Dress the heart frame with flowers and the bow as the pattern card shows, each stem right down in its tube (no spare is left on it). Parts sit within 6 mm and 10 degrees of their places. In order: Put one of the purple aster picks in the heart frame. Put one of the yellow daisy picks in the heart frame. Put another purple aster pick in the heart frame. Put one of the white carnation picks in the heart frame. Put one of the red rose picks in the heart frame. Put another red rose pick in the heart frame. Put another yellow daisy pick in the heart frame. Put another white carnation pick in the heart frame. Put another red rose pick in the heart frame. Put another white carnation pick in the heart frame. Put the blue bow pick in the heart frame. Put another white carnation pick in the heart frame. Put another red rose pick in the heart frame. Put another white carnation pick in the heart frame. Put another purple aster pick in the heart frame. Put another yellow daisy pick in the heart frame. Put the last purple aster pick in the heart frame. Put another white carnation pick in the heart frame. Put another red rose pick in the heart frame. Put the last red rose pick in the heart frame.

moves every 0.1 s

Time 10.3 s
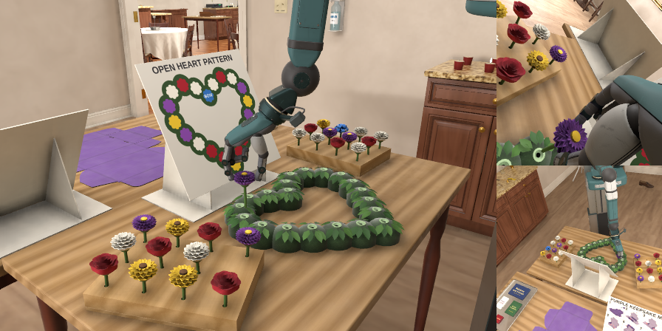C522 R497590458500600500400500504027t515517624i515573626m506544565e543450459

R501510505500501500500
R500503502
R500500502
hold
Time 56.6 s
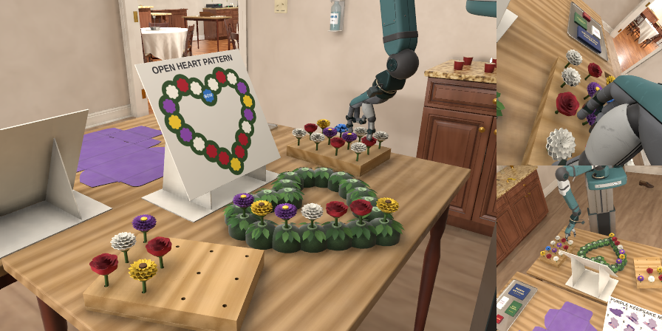C522 R579593541500600499455500589042t515508624i515586625m506543574e589453531

R503505510500502500500
hold
hold
R501500500
hold
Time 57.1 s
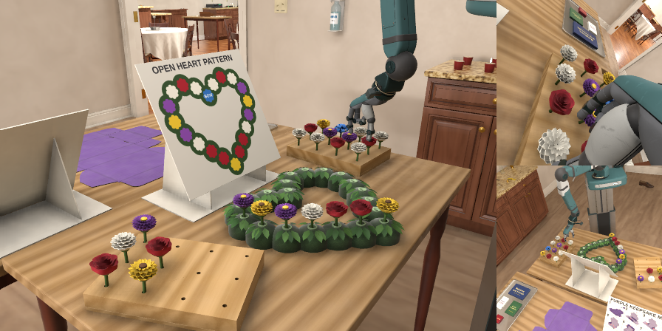C522 R580594544500600499456501590042t515508624i515586625m506543574e590454532

hold
R500509498t500505500i500495500
R500518497501499500500
R500520498t500505500i500495500
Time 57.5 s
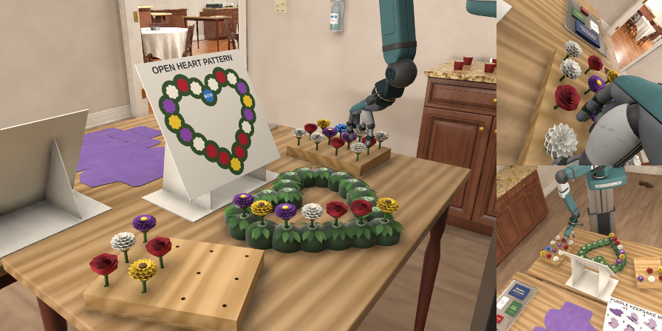C522 R580599543500600500455500590036t515512624i515582625m506543574e590458532

R500516499t500504500i500495500
R500510499i500495500
R500505500t500503500i500495500
Rt500504500i500495500
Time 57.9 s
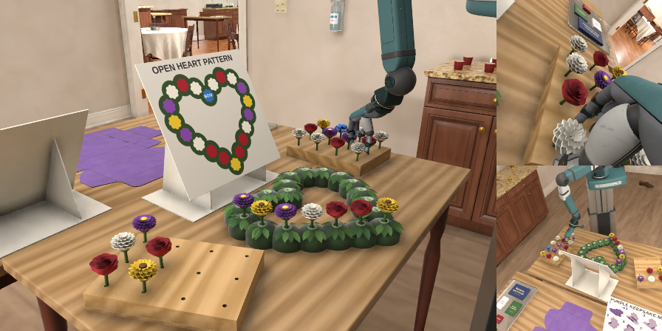C522 R580603543500600500455500589029t515515624i515576626m506543574e590464533

R500501500t500504500i500495500
Rt500504500i500495500
Rt500502500i500497500
R500498500t501505499i501494499m500500498
R500493500m501500497
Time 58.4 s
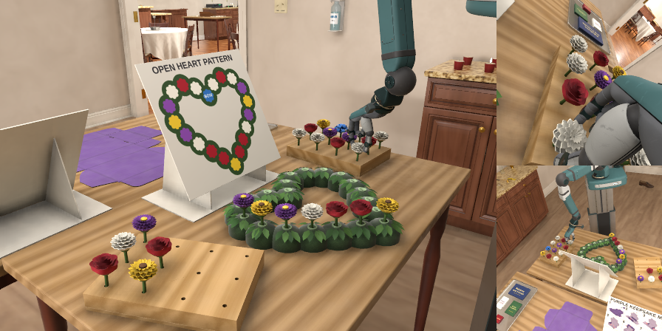C522 R580603543500600500455500589027t515517624i515574626m506543573e590463533

R500481500t501507499i501492498m501500497
R498471498500499500500i500493499m500500497
R489473491500496500500m500500497
R479480483500492500500m500500497
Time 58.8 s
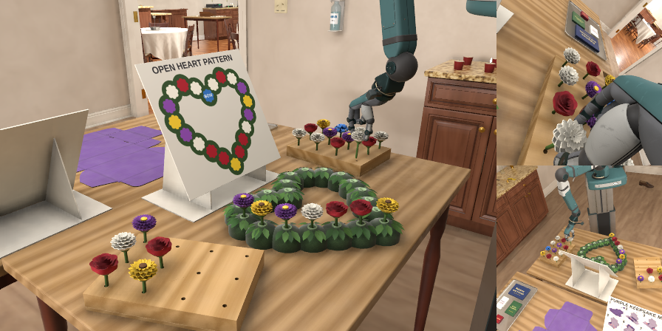C522 R578593542500600501453499588026t515517624i515573625m506543569e588454531

R469487475500489500500
R463491469499487500500t500507500m500501498
R460494467499485500500
R459496466500485500500
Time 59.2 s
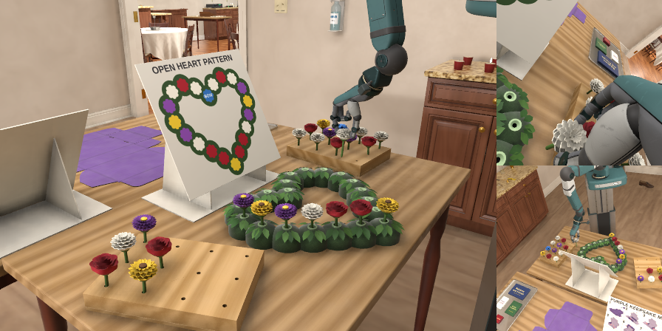C522 R564588530501600500437500578026t515517625i515573626m506544566e575449522

R458498465500485500500
R458499465500485500500
R458499465500485500500
R458499465500486501500
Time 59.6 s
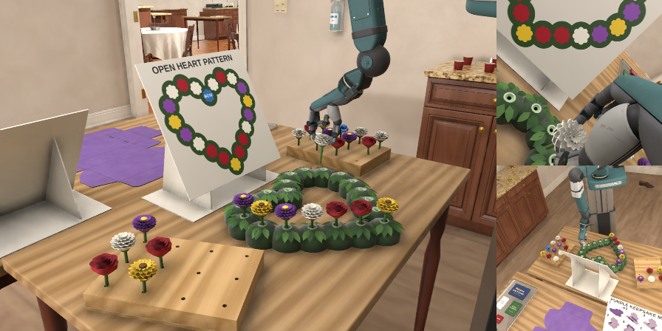C522 R546588515501600501421500561026t515517625i515573626m506544566e562448508

R458500465499486501500
R458500464499486500500
R459500464499487500500
R459500464500488501500
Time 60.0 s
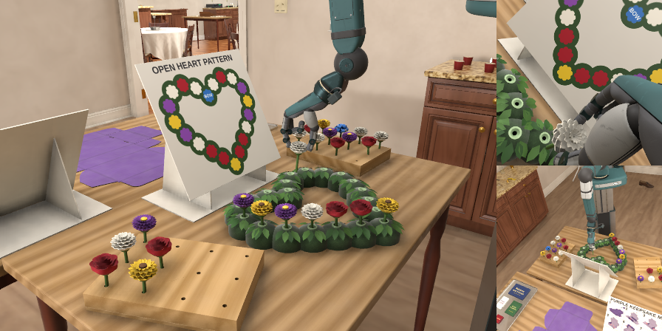C522 R529588501501600500410500544026t515517625i515573626m506544566e552447493

R459500465500488501500
R460500465500489500500
R460501465499490500500
R460502465500490500500
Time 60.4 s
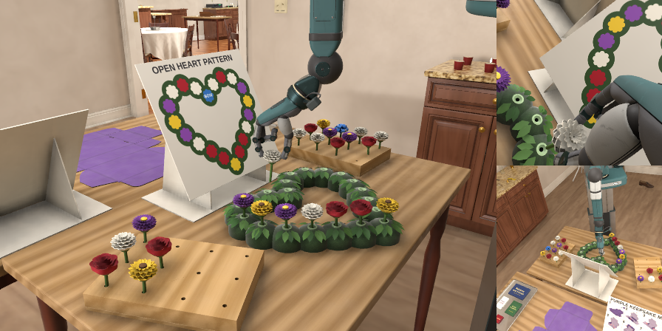C522 R511588486500600500404500528026t515517625i515573626m506544566e547448480

R461504466500490500500t499507499m500500499
R463505468500492501500
R472507475500494501500
R483507483500496500500
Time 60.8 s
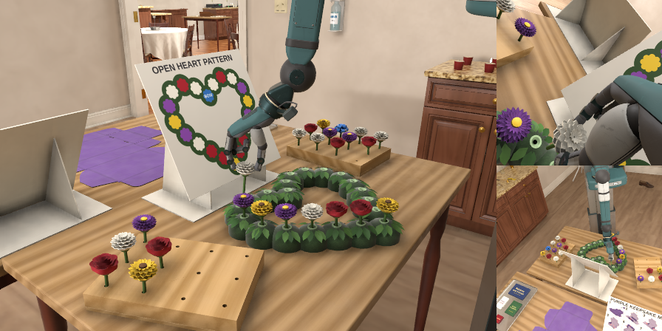C522 R496591473500600501401500515026t514517625i515573626m506544565e544452469

R492504491
hold
hold
R500500500500500501500
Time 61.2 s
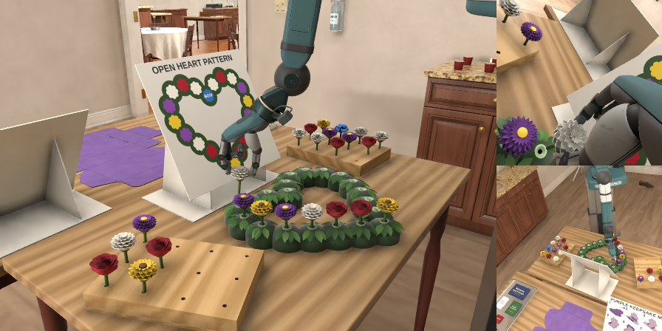C522 R494592471500600500401500514026t514517625i515573626m506544565e544454468

hold
hold
R501504499
R503509497499500500500
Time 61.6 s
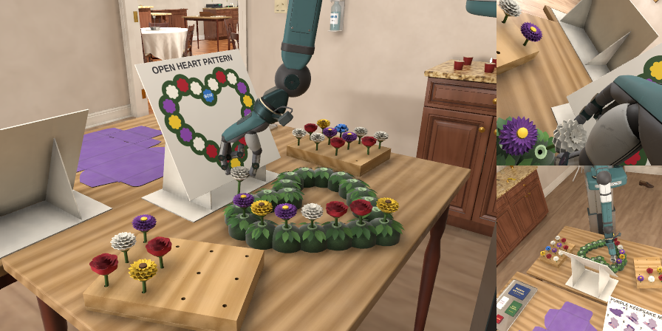C522 R494593471500600500401500514026t514517625i515573626m506544565e543454468

R502516498
R500521500
R499521501500500500500
R499517501
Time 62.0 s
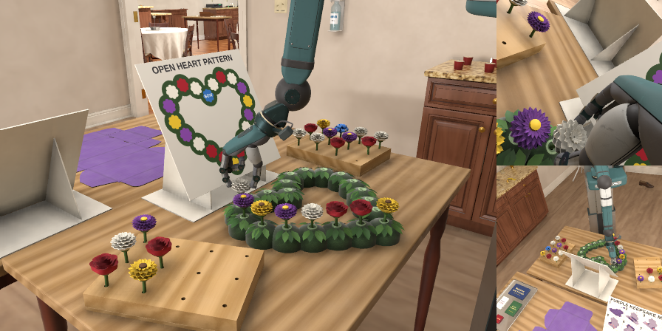C522 R494601471500600500401500514026t514517625i515573626m506544565e543462468

R500509500
hold
R500500500
hold
Rt501505499i501495499
R500501500t500502500i500498500
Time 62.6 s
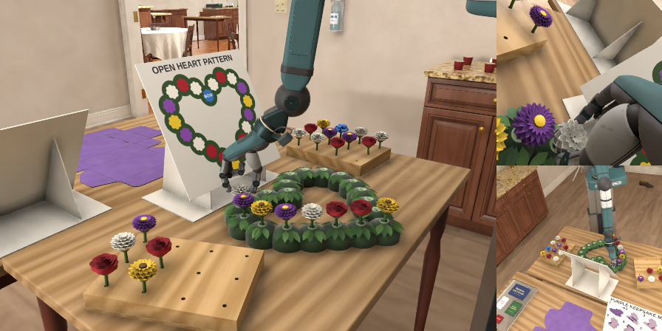C522 R494603471500600500401500514026t514518624i515573626m506544565e543464468

Rt500499500i500501500
R500500500t500497500i500503500
R500497500t500495500i500505500
R500489500t501489500i500513500m500499504
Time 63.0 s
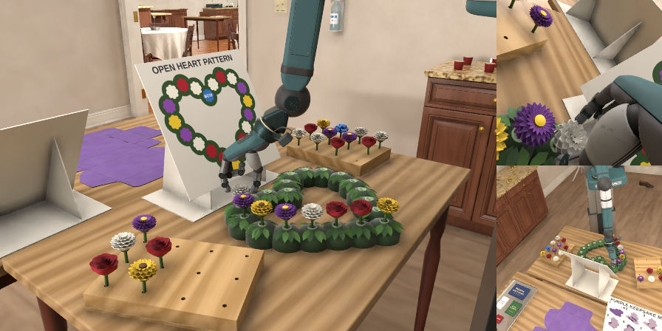C522 R494603471500600500401500514031t514515624i515577626m506544565e543464468

R499481499t501493500i500510500m500500506
R495478491500498500500t501496500m500500506
R489479482500496500500i501500500m500500505
R481483469500493500500i500499500
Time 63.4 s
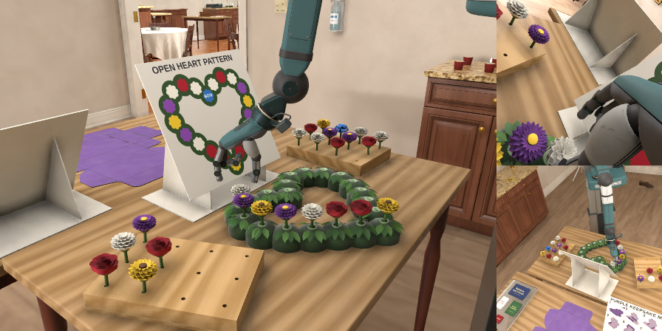C522 R493595468500600500401500512043t514508624i515586626m506544571e543456465

R475488459500491499500
R472493455500491499500
R471497454500491500500
R471499453500491500500
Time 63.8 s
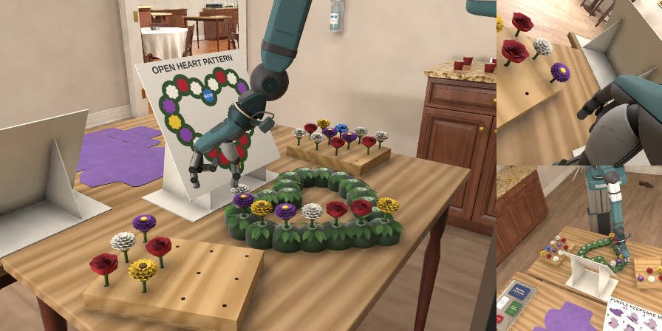C522 R480591448500600500400500497042t515507624i515586626m506543574e542457454

R472499453500492500500
R472500452499492501500
R471501452499493501500
R472504454500493500500
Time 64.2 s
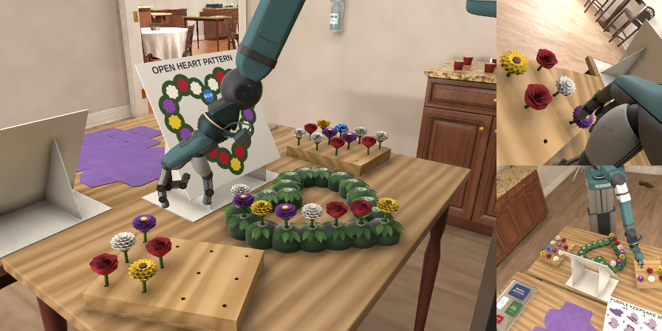C522 R467591428501600500401501485042t515507624i515586626m506543574e543465443

R474506457500493501500
R481508467500495501500
R488508479
R495505490499499501500
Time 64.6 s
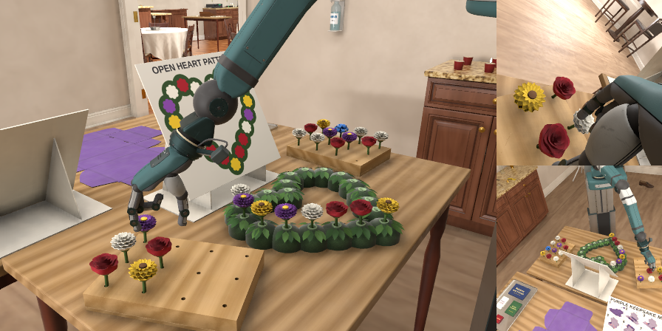C522 R459594414501600500402501478042t515507624i515586626m506543574e545478438

hold
hold
R500500500
R500502500t500504500i500497500
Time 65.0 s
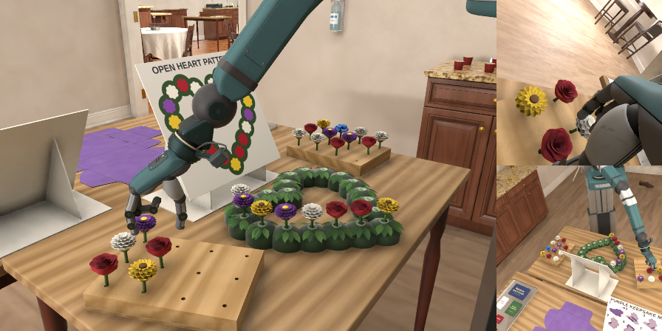C522 R458594413500600500403500477042t515507624i515586626m506543574e546479437

R500510500
R500517500t500504500i500497500
R500518500t500504500i500496500
R500516500i500496500
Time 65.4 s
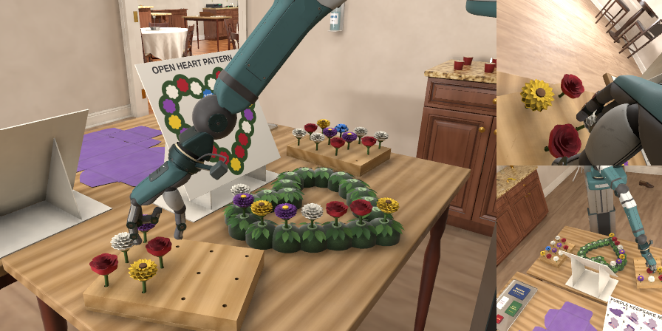C522 R458600413500600500403500477036t515512625i515582626m506543574e548487437

R500511501t500503500i500495500
R500505501t500503500i500494500
Rt500504500i500494500
Rt500504500i500493500
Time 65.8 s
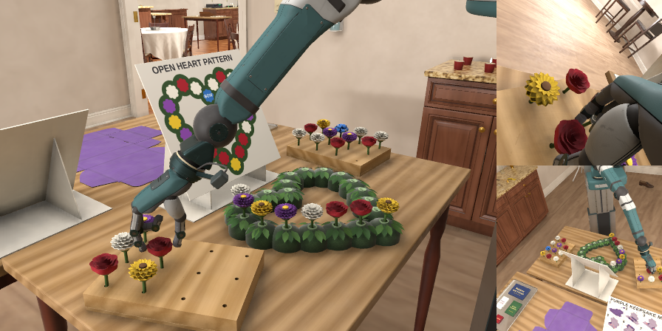C522 R458603413500600500403500478029t515516625i515575626m506543574e549491438

Rt501500500i500498500
Rt501504500i501495499
R500498500t501506499i501493498m500500497
R500493500t500508499i501493499
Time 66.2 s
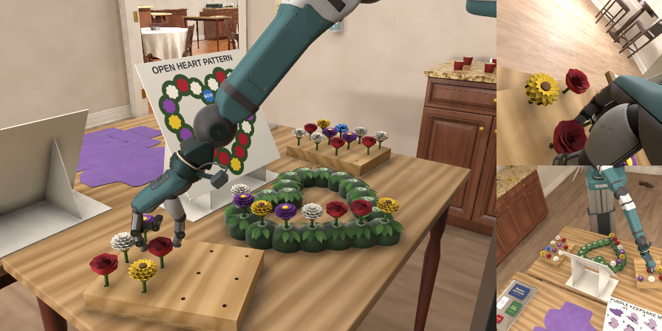C522 R458603413500600500403500478027t515516625i515573625m507544573e549491438

R500481500m500500497
R501471502m500500497
R506472511500502500500m500500497
R513479522500503499500
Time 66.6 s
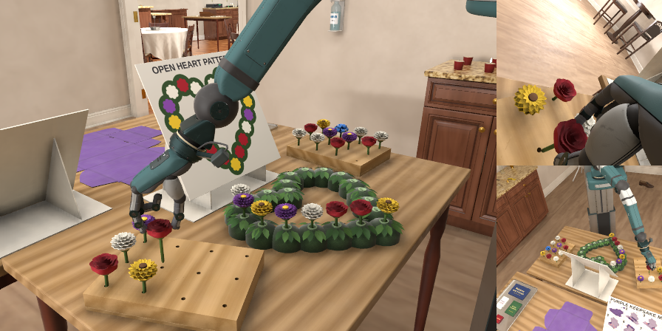C522 R459593415499600500402499479026t515517624i515572626m507544569e545476438

R519483532500504499500m500500497
R522485539500506499500
R524486542500507499500
R524486543500507499500
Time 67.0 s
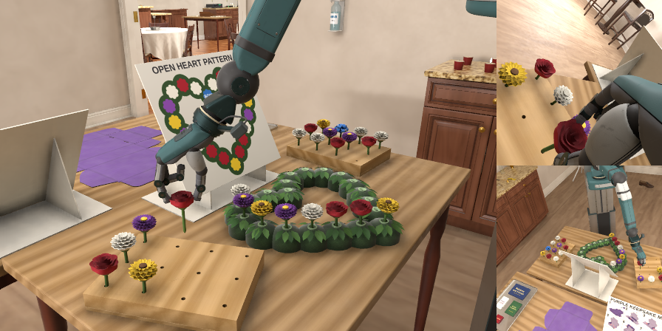C522 R468586431500600500401500487026t515517624i515572626m507544566e543459445

R524487544500507499500
R524487544500507500500
R525487544500507500500
R525487544500508499500
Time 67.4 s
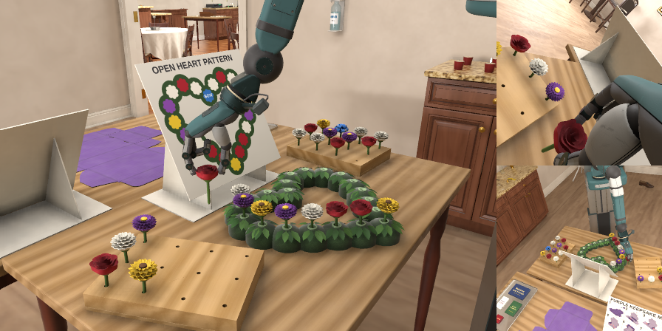C522 R479580449499600500400499498026t515517624i515572626m507544566e544447454

R524488544500508499500
R524489544500509499500
R524491545500509499500
R524494543500509500500
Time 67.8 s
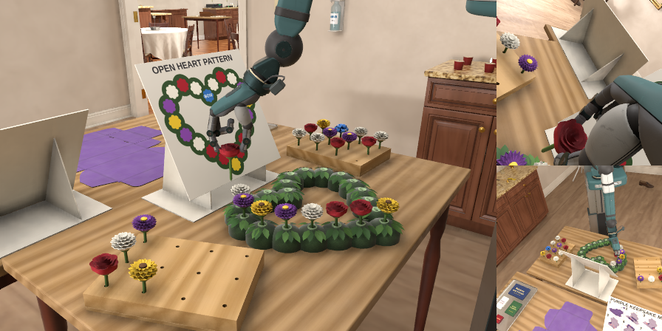C522 R490575467500600500401500512026t515517624i515572626m507544566e546439465

R521502538500508500500
R517513531500506500500
R513529524501505499500
R508539517500503500500
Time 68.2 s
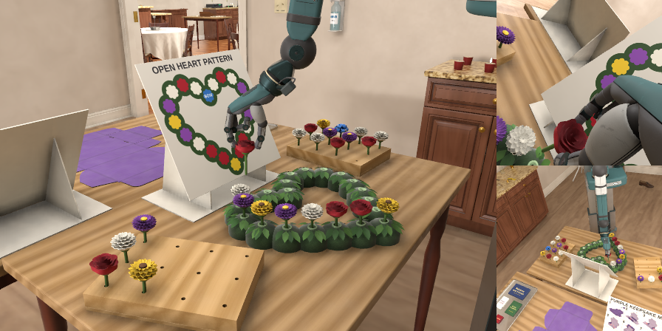C522 R498581481500600500402500522026t515517624i515572626m507544566e547443474

R505534510500502500500
R503522505
R502511502
hold
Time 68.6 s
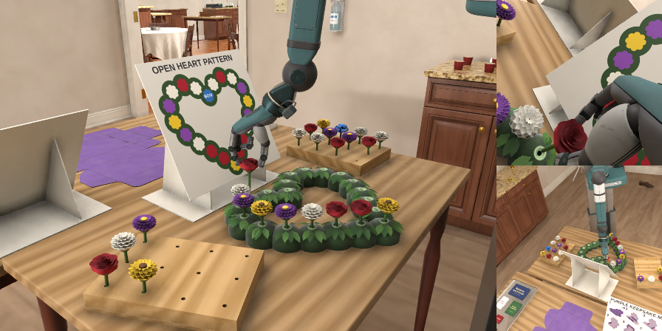C522 R499592483500600500403500524026t515517624i515572626m507544566e545453476

hold
R500500500500500500500
R500501500
R500505501
R499510503
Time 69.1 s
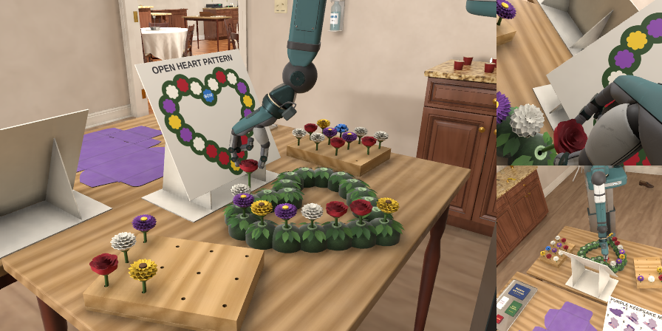C522 R499593483500600500403500524026t515517624i515572626m507544566e545454476

R499516502
R500521500
R500520500t502506499m500501499
R500516500
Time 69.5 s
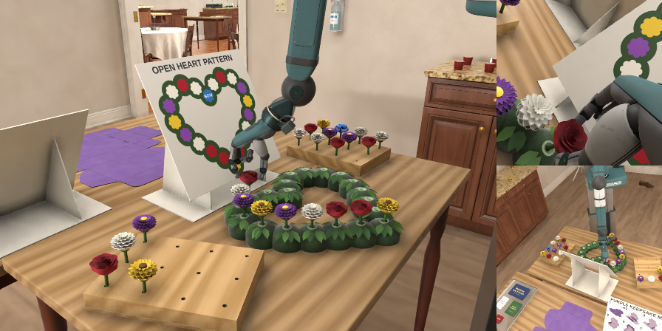C522 R499601484500600500403500524026t515517624i515572626m507544565e545462476

R500509500
hold
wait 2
R500500500t500503500i500497500
Rt499500500i500499500
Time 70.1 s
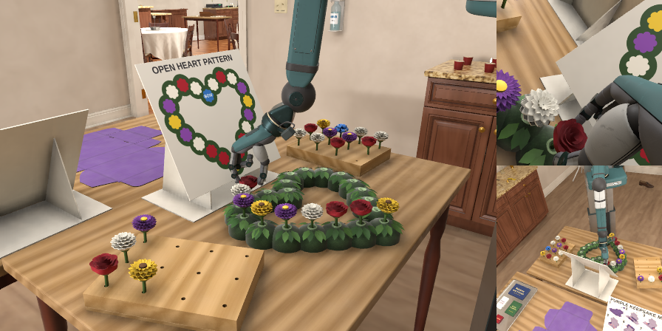C522 R499603484500600500403500524027t516517624i515573626m507545565e545464476

Rt500498500i500502500
R500497500t500496500i500504500
R500489500t500490500i500513500m500499502
R501481501500501500500m500499505
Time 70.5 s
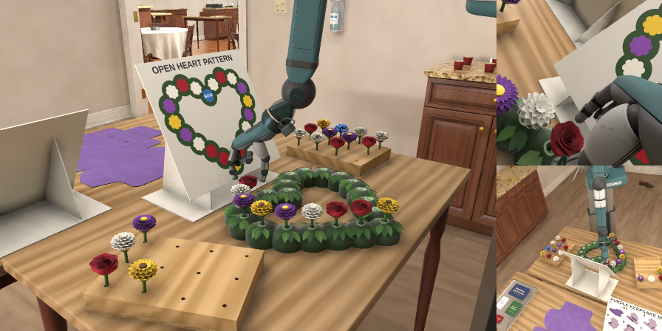C522 R499600484500600500403500524038t516510624i515582626m507544566e545462476

R507478507500502500500t500496500m500499507
R514478514500504500500i500502499m500500506
R523482525500507500500
R531488534500509500500t499500500m500500502
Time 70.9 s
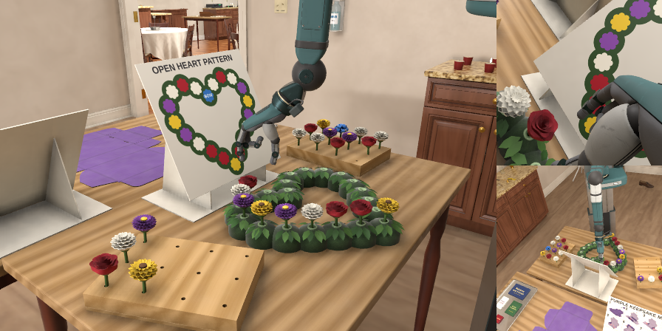C522 R506591492499600500405499532042t516508624i515586625m507543573e547452481

R535494538500511500500
R536497540500512500500
R537499540500512500500
R538500540500512499500
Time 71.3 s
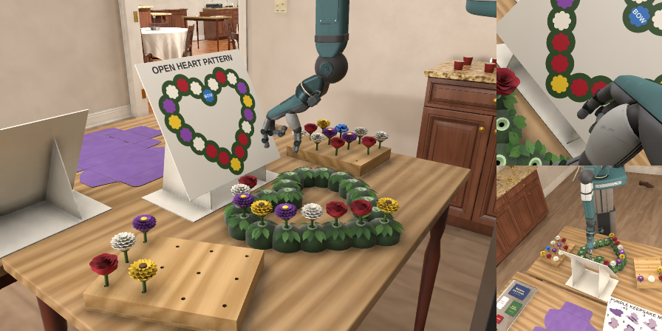C522 R522590508499600500412499548043t515507624i515586625m507543574e552450494

R538500541500512499500
R537500541500513500500
R537500541500513500500
R538501540500513500500
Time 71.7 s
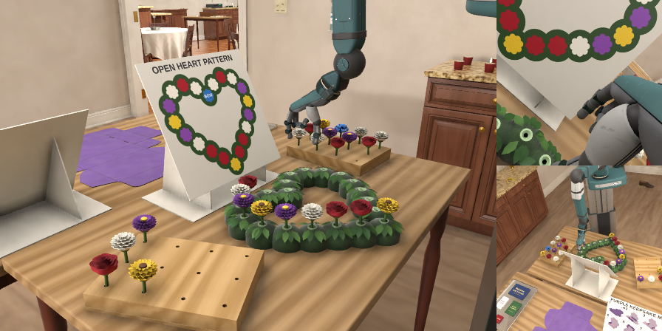C522 R538590525499600500423500564043t515507624i515586625m507543574e561449508

R538500540501513500500
R539500541501513500500
R539500541500513499500
R538500540500513499500
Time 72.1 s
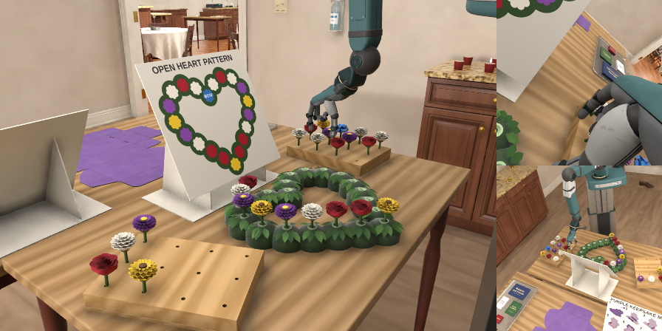C522 R554590542500600500438500578043t515507624i515586625m507543574e573449520

R538500540500513500500
R538500540500513500500
R539500540500513500500
R539500540501512500500
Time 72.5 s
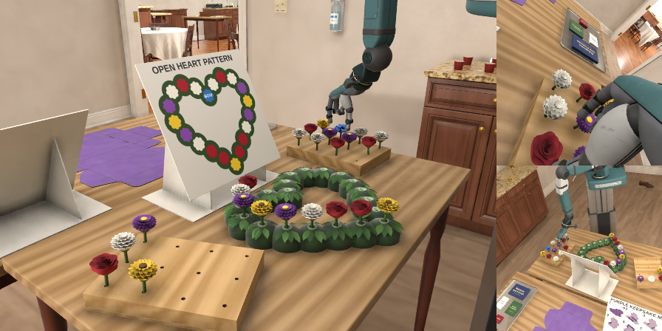C522 R569590559499600500455500589043t515507624i515586625m507543574e587450530

R539500540501511499500
R538501540500511499500
R538504539500511500500
R537506536501510500500
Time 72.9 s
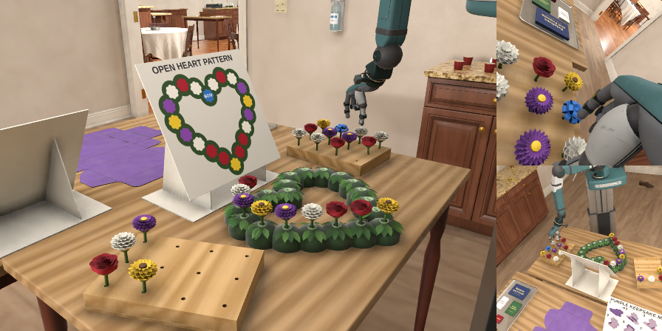C522 R585592576500600500470500595043t515507624i515586625m507543574e600451536

R528507527501507500500
R518508517500504500500
R509505508500502500500
hold
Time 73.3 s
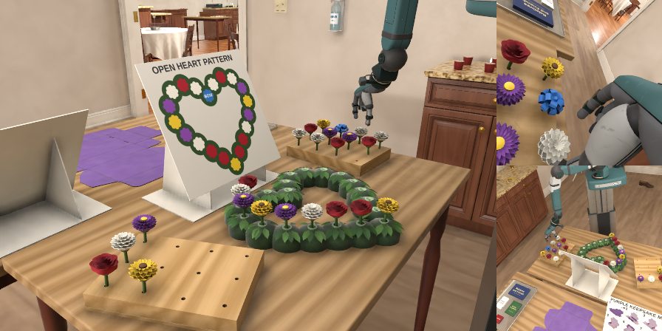C522 R591594583500600500476500597043t515507624i515586625m507543574e606455538

hold
R501500500
hold
hold
R499509498t500505500i500494500
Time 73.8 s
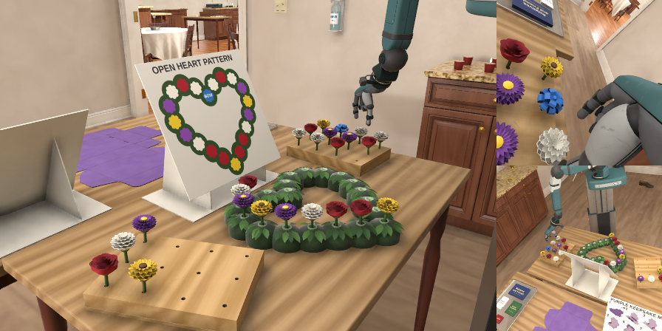C522 R592595583500600500476500597042t515507624i515586625m507543574e607455538

R498518497500499500500
R498519498i500494500
R499516499t500504500i500495500
R500510500i500495500
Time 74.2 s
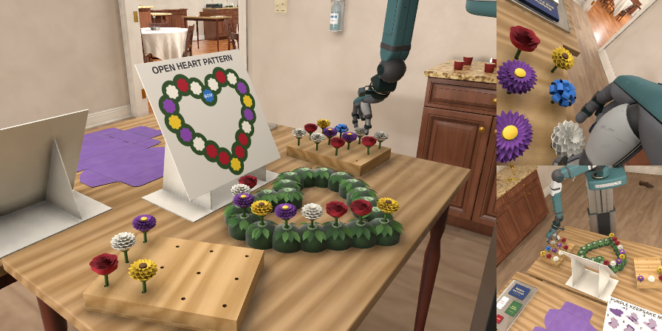C522 R591602582500600500475500597033t515513624i515578625m507543574e606463539

R500505500t500504500i500495500
R500502500t501504500i500496500
Rt501504500i500496500
Rt501500500i500499500
Rt500504500i500496500m500500499
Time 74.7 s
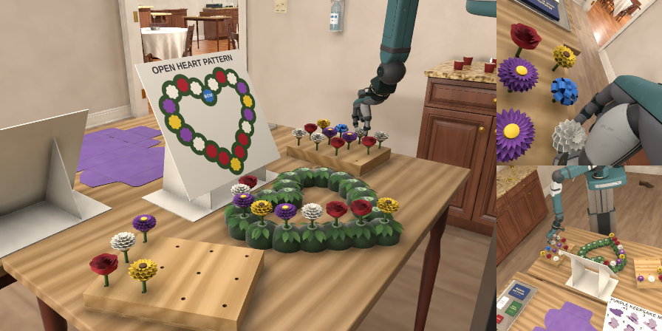C522 R591603582500600500475500597028t515516624i515574625m507543574e606464539

R500498500t500505499i501495499m500500497
R500493500t500507499i501494499
R500477500i501494499m500500497
R499462498m500500497
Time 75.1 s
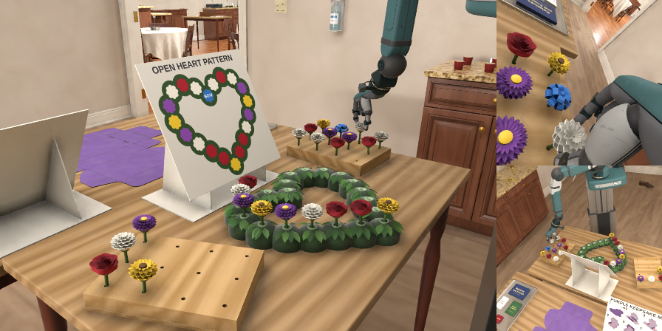C522 R591596582500600501475499597027t515517624i516573625m507543570e606459539

R495454493500498500500m500500497
R489453487500496500500m500500497
R480459478499494500500
R473469470499492500500
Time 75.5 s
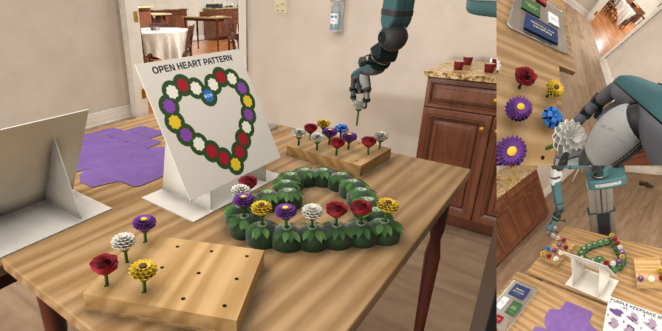C522 R585577575500600501469499595027t515517624i516573625m507543567e603440534

R468483464499491500500m500501498
R464496461499489500500
R463504460500488500500
R462507459500488500500
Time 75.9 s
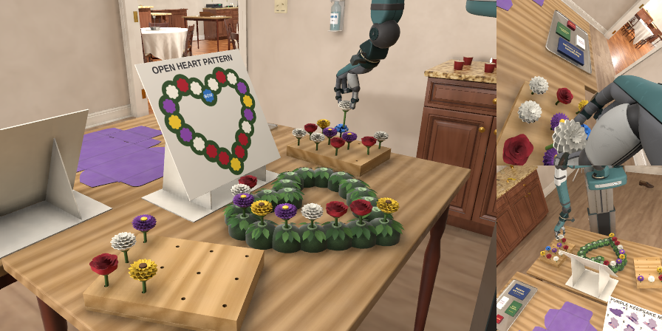C522 R570576558500600501453500588027t515517624i516573625m507544565e592435528

R463508459499488500500
R463508459500487500500
R463509458500487500500
R463509459499487501500
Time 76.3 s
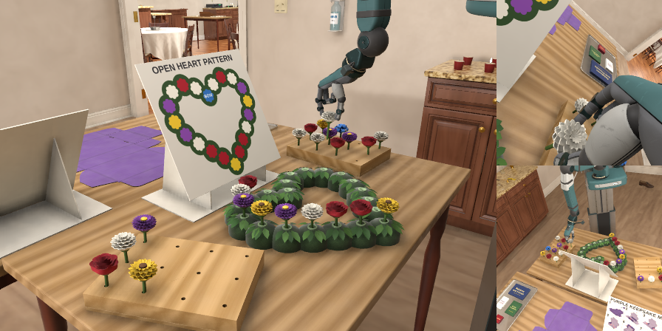C522 R555579540501600500437500577027t515517624i516573625m507544565e578438521

R463509459499487501500
R463509459500486500500
R463509458500486500500
R463509458500487501500
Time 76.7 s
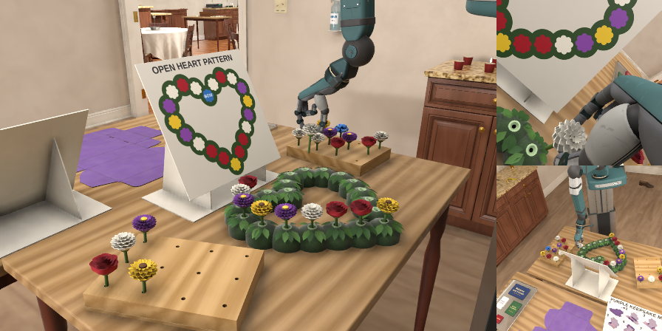C522 R540583523500600500422500563027t515517624i516573625m507544565e565442510

R463509458500487501500
R463508458500486500500
R464507458499487500500
R464507458499487500500
